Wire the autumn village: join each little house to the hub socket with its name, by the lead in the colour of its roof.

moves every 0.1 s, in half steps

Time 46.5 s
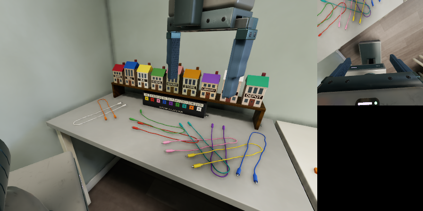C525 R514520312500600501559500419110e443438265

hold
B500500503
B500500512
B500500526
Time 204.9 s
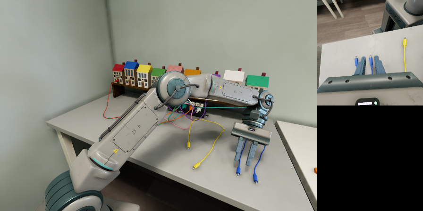C525 R570598341465577447416499555024e507536352

hold
R500502500
R500512500
R500524500
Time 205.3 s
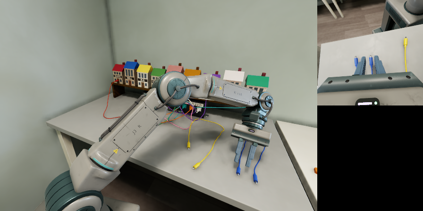C525 R570600341465577447416499554024e507536352

R498532501
R498534501e506506501
R500530500e504504499
R500522497e503504500
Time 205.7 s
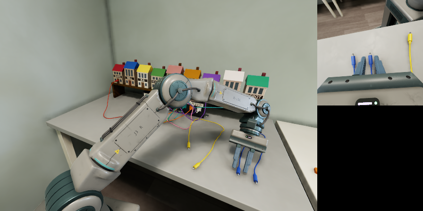C525 R570607341465577447416499554024e508538353

Re501502502
R500502500
hold
R500500500499500498476
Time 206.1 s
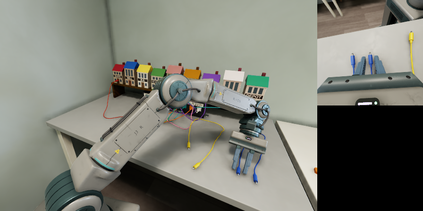C525 R570608341465577447416499554021e508538353

hold
hold
hold
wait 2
R498484501500494500500
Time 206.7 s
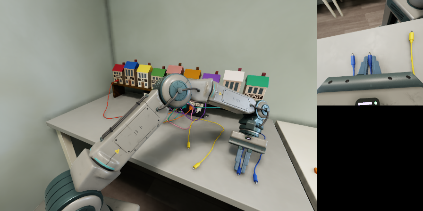C525 R570608341466577446416500554010e508538353

R498468504500488500500
R491454508500480500500
R488446514500472500500
R482442520500466500500
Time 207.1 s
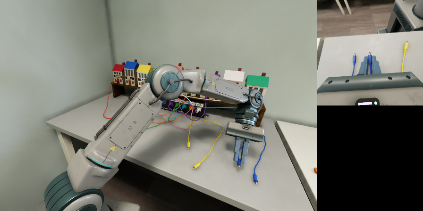C525 R568597344476577442408500539010e502532353

R479446522500464500500
R477450526498462501500
R475452530498462501500
R471456535500462500500
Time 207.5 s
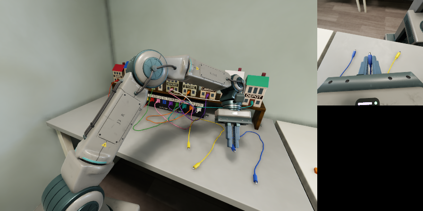C525 R563586350493577436401500511010e490522353

R469460536500462500500
R467464537500464500500
R469466539500464500500
R465468541500462500500e455468473
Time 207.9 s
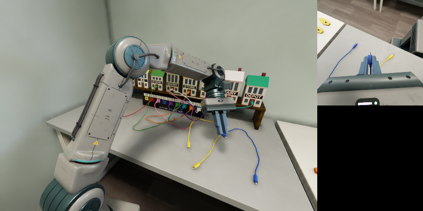C525 R555579358511577437402500482010e478514350

R464472542501462502500
R464476542501462502500
R463480545500464500500
R462482546500464500500
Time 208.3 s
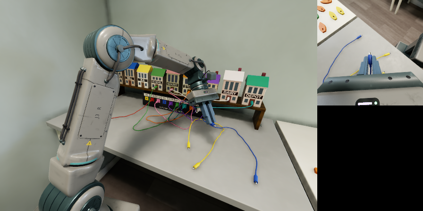C525 R547574368528577443410500455010e468509344

R463484548500462500500
R464486547500462500500
R463488548500462500500
R463490548500462500500
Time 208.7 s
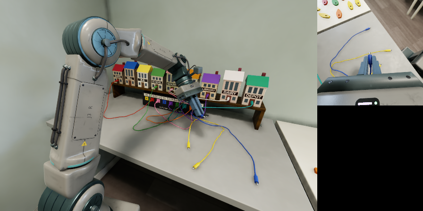C525 R539571378544577453427500432010e461505339

R464492550500462500500
R464498550501464502500
R464498550501464502500
R462500551500462500500
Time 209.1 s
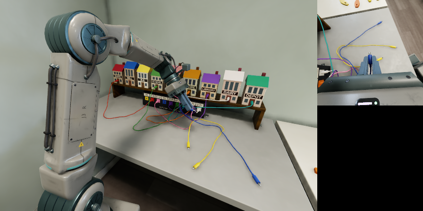C525 R531570389554577468449500414010e456503335

R465502551500462500500
R466506553500462500500
R468506552500462500500
R465508551500462500500
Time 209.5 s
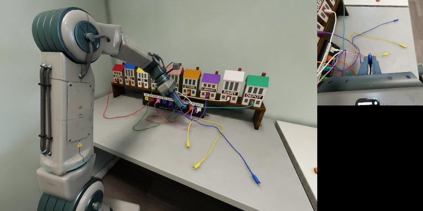C525 R524571400562577484476500403010e453502332

R467510550501462502500
R468512552501462502500
R471512552502462499500
R471514552502462499500
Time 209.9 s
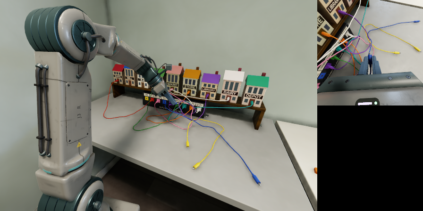C525 R517574411564577503504500400010e452502331

R471516552501462502500
R472518551500462500500
R472522551500462500500
R473522553500462500500
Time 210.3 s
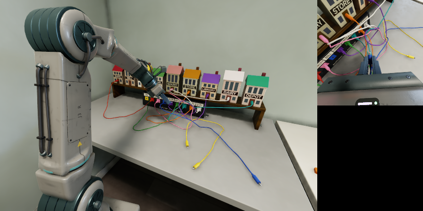C525 R510578423560577521532500405010e451502331

R476522553501462502500
R478526552501464502500
R478528549500462500500
R479528551500462500500
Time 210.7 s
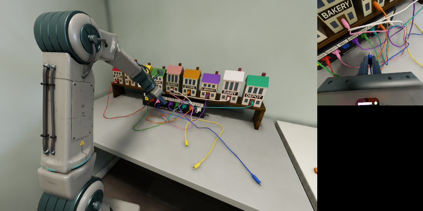C525 R505584434552577537558500418010e452503334

R482528551500462500500
R485530552500462500500
R489532551501462502500
R493532549501462502500
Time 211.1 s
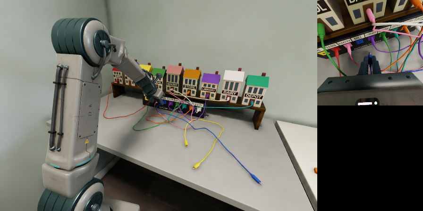C525 R503590445539577550578500438010e456505340

R497532548502464499500
R501524540502470499500
R502516528500476500500
R504506512500486500500
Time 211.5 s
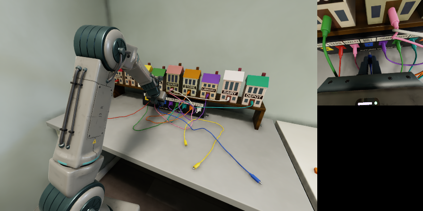C525 R503595453528577557589500455010e464508344

hold
hold
hold
R506502513
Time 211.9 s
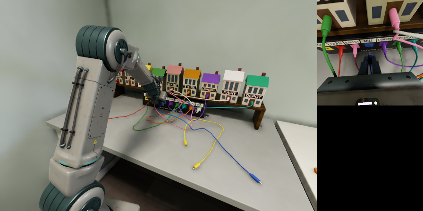C525 R503595453528577558590500456010e465508344

R513502525498500501500
R511502526
R511498519
R508498514
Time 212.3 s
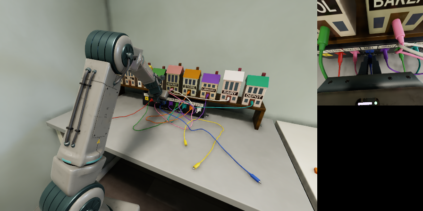C525 R505595458528577557590500456010e468510348

R509500516502500499500
R508500519
R512500524504500499500
R510500522
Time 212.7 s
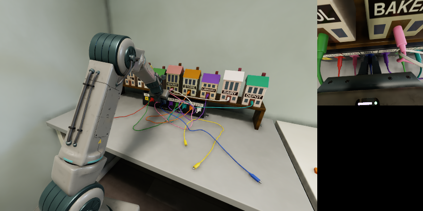C525 R506595460528577557590501456010e469512350

hold
hold
hold
hold
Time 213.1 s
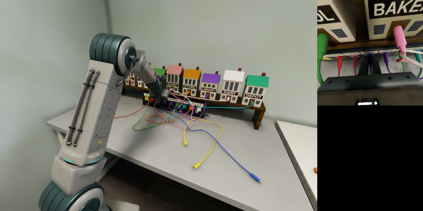C525 R506595460527578557590501456010e469512351

R503500505503500498500
R500500500502500499500
R499500498
hold
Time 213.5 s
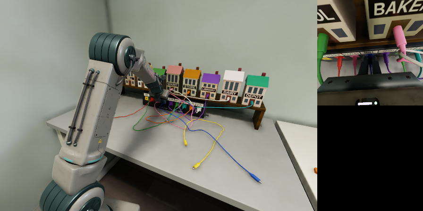C525 R506595460528577557590500456010e469512350

hold
hold
R499500498
hold
R498500497
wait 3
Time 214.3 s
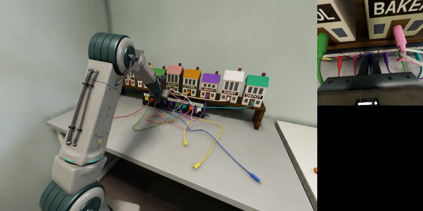C525 R506595460528577558590500456010e468512350

R498500497498498501514
hold
hold
R500500500
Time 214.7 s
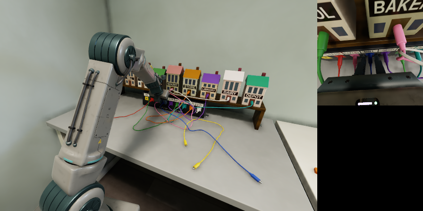C525 R506595460527577557590500457024e469511350

R499494496500504500500
R497482485500508500500
R497470468500514500500
R505462448500524500500
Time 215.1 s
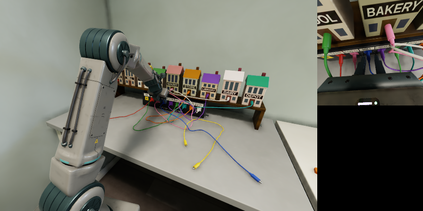C525 R506591455532577555586501449024e465509347

R512458433500532500500
R518458421500536500500
R527460416500538500500
R533464414499538498500
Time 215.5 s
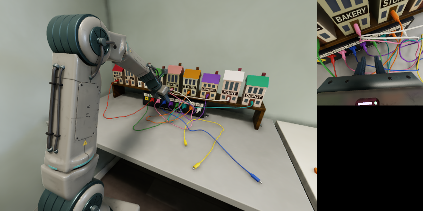C525 R511582438545577545570501428024e457504336

R538470415499538498500
R543474414500538500500
R544478413498538501500
R545480415498538501500
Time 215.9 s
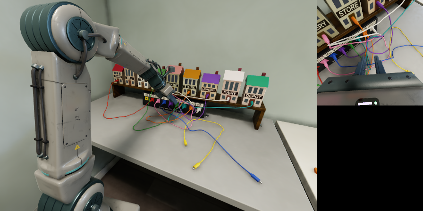C525 R520576419556577530547501411024e453501327

R548484415500538500500
R550488414499538498500
R551490416499538498500
R552492417500538500500
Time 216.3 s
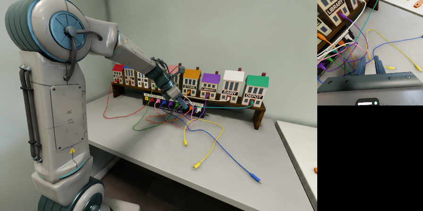C525 R531574401562577513520501402024e452500321

R554494416500538500500
R555496418498538501500
R556500420498538501500
R556502420500538500500
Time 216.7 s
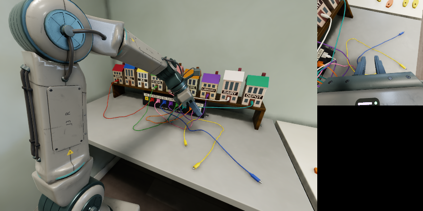C525 R543573383563578495491500400024e453500320

R558504418499538498500
R559504420499538498500
R558508423500538500500
R558512423500538500500
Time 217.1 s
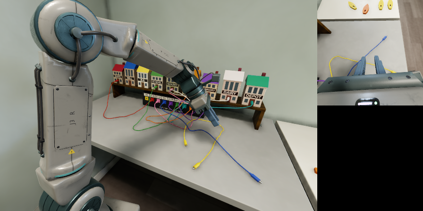C525 R556575365559577477463500407024e457501323

R560516422499538498500e538512523
R561520423499538498500
R560524424500538500500
R557530428500536500500
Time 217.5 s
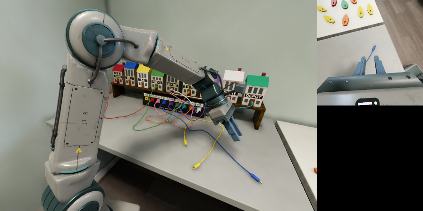C525 R569579349550577461438500422024e466504329

R557540431500536500500
R553550436500538500500
R544558448499538498500
R531560464499536498500
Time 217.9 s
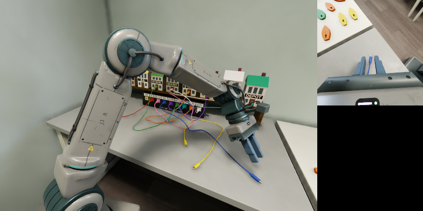C525 R579591336537577448418500442024e480510337

R518552480500534500500
R507538493500528500500
R500524497500518500500
hold
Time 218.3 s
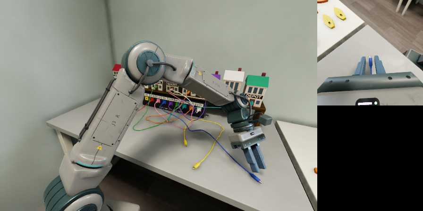C525 R581598334527577442409500458024e488517344

hold
hold
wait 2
R501500502
hold
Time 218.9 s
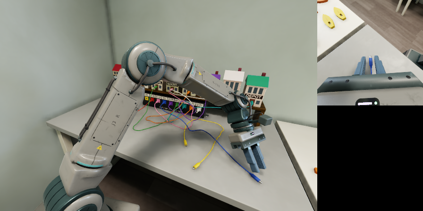C525 R581598334527577443410500457024e488517344

hold
hold
R500512500500502500500
R498524501500504500500
R500534500
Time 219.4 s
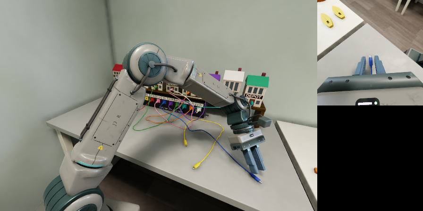C525 R581601335526577442409500459024e489518345

R500534500
R500530500
R500522500
R500512500
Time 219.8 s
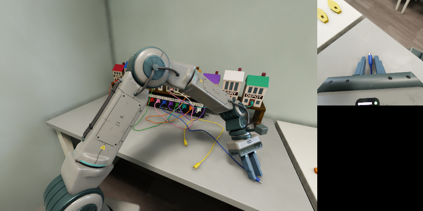C525 R581607334526577442409500459024e491520347

hold
hold
R500500500500500500476
hold
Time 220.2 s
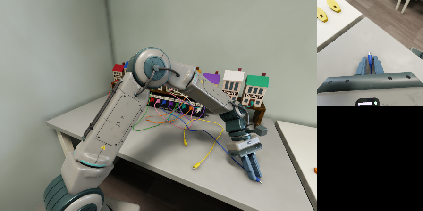C525 R581608335526577442409500459010e491520347

hold
hold
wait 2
R497484502500496500500
R493468507500490500500
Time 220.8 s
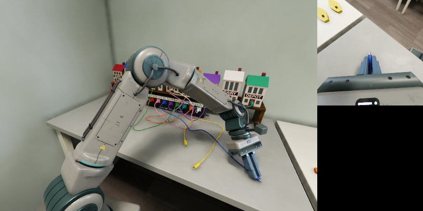C525 R581606335527577443410500457010e491520347

R479454519500482500500
R465450534500474500500
R448448548500472500500
R436454559500472500500
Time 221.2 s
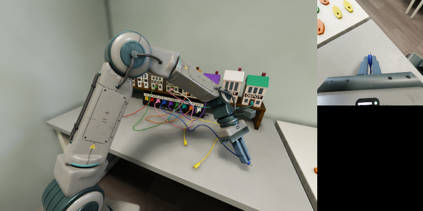C525 R572595343538577449419500441010e479512342

R432462567500470500500e439464465
R430466568500470500500
R429472566500472500500
R427476570500472500500
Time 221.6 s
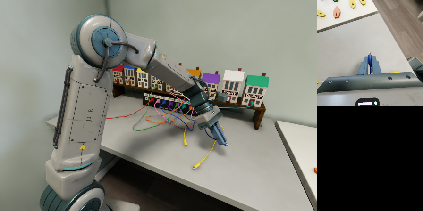C525 R556588358549577459435501424010e466505334

R428478572500470500500
R430478571500470500500
R429480569500470503500
R427482570500472503500
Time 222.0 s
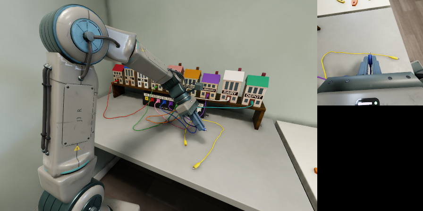C525 R540583373556577470454500411010e458502329

R427484570500472500500
R428484572500470500500
R428486572500470500500
R428488572500470500500
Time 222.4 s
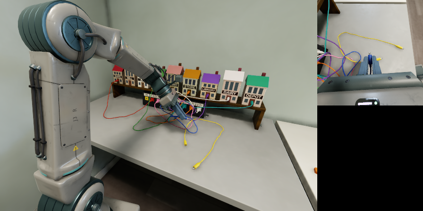C525 R524580389562577484474500403010e453501326

R428488572500470500500
R428486572501470502500
R428486575501470502500
R428488575500470500500
